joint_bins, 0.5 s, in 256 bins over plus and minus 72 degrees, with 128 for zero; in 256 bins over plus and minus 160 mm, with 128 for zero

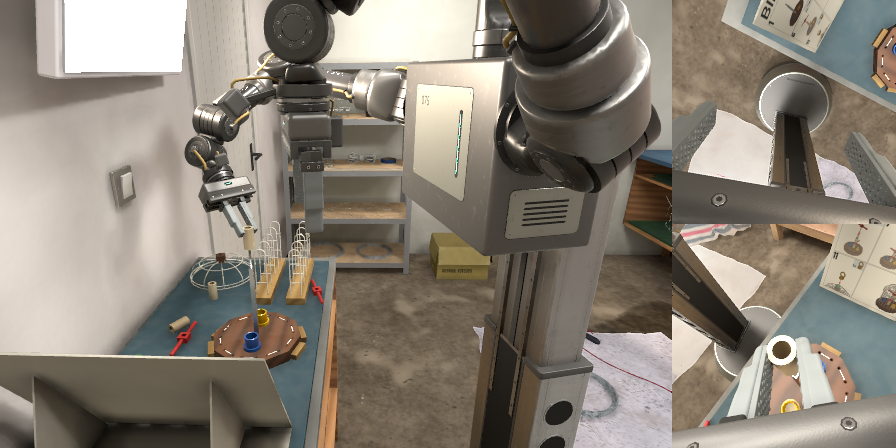R joints 106 41 -128 97 -36 50 -144, 473 -203 1129, -38 62 -68, 85 52 0, 21. L joints 137 25 -108 131 -63 33 -163, 380 160 1285, 0 0 -100, 0 -100 0, 110. Torso joints 893. Base. Camera 441 682 1451, -17 -92 -34, -98 19 -1

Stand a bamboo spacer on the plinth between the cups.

118 125 126 122 132 124 123 0 128 128 128 128 128 128 128 255 128 128 128 128
